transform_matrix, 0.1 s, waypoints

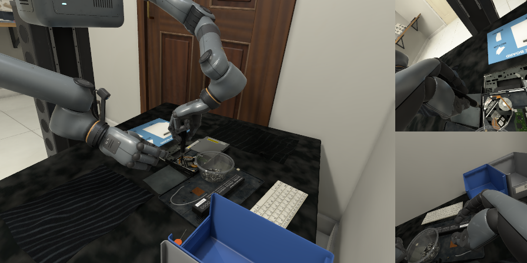R 518 -95 642, 30 81 -50, 94 -35 0, 8, tips 17 29 123, 25 64 125, 6 44 75, -13 40 67. L 484 49 623, -3 -8 -100, 86 50 -6, 7, tips 16 -34 123, 24 -57 124, 6 -59 124, -14 -43 56. Base. Camera 883 -468 960, -50 74 -44, 81 59 7
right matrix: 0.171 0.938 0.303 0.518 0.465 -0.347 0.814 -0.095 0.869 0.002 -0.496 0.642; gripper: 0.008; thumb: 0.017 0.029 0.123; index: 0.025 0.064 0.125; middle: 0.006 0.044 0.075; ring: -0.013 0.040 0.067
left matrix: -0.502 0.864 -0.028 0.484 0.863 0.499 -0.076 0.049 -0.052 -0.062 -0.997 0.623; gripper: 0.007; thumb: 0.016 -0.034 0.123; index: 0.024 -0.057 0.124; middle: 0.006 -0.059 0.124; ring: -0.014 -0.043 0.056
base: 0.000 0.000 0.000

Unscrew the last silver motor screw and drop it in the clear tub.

right matrix: 0.170 0.938 0.302 0.518 0.465 -0.347 0.815 -0.094 0.869 0.002 -0.495 0.642; thumb: 0.016 0.029 0.124; index: 0.025 0.063 0.125; ring: -0.013 0.040 0.066
left matrix: -0.250 0.967 -0.051 0.484 0.967 0.247 -0.066 0.049 -0.051 -0.066 -0.997 0.624; gripper: 0.000; thumb: 0.022 -0.069 0.106; index: 0.023 -0.039 0.115; middle: 0.006 -0.039 0.112; ring: -0.013 -0.042 0.057
base: 0.000 0.001 0.000
